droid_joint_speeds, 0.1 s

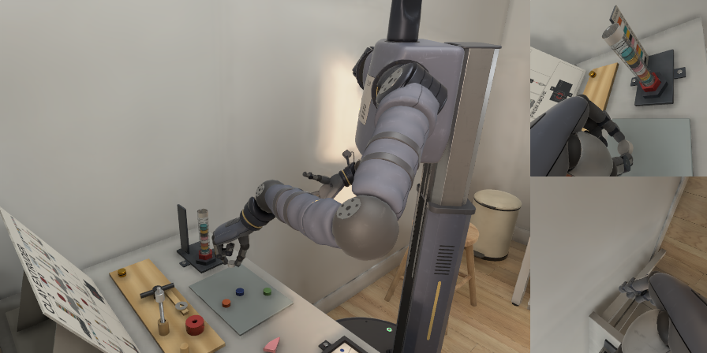R joints -60 19 -12 128 -69 -15 -124, 272 -201 96, 94 32 12, 20 -25 -95, 96, tips 15 -12 123, 21 106 124, 4 106 125, -13 107 122, -28 104 102. L joints 37 60 -73 122 18 -58 66, 440 213 76, 1 0 -100, -99 17 -1, 6, tips 15 -32 124, 15 -62 125, 6 -44 70, -10 -40 61, -21 -40 55. Torso joints 727. Base. Camera 279 1027 638, 9 -92 -38, -100 -10 0

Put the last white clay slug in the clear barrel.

[0.01, 0.01, 0.00, 0.00, 0.01, -0.01, 0.00, 0.00, 0.000, 0.000, 0.000, 0.000, 0.000, 0.000, 0.000, 0.000, 0.000, 0.000, 0.000, 0.000, 0.000, 0.000, 0.000, 0.45, -0.18, 0.22, 0.17, 0.58, -0.55, -0.23, 1.00, 0.000, 0.000, 0.000, 0.000, 0.000, 0.000, 0.000, 0.000, -0.009, 0.000, 0.000, 0.000, -0.002, -0.011, -0.017, 0.000, 0.000, 0.000, 0.00]
